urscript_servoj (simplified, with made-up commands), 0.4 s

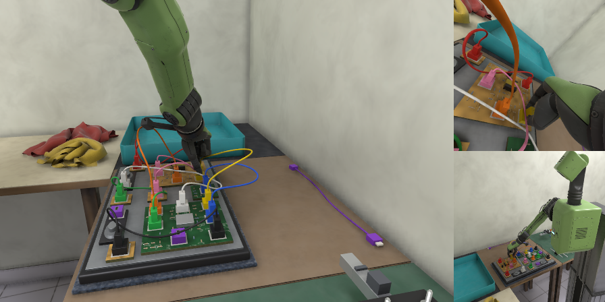R joints -47 67 96 -8 62, 303 -476 67, 8 -8 -99, 100 4 8, 3, tips 8 36 123, 16 62 126, 7 45 63, -10 43 56. Torso joints 812. Base. Camera -405 -666 359, 94 15 -32, 15 -99 -1
servoj([-0.8277, 1.1634, 1.6770, -0.1472, 1.0790])
rq_move(247)
set_thumb([0.008, 0.036, 0.123])
set_index([0.016, 0.062, 0.126])
set_middle([0.007, 0.045, 0.063])
set_ring([-0.010, 0.043, 0.056])
set_torso([0.812])
set_base([0.000, 0.000, 0.0000])

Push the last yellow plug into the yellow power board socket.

servoj([-0.8157, 1.1382, 1.6707, -0.1571, 1.0349])
rq_move(255)
set_thumb([0.019, 0.073, 0.104])
set_index([0.023, 0.025, 0.106])
set_middle([0.007, 0.045, 0.064])
set_base([0.000, 0.000, -0.0004])
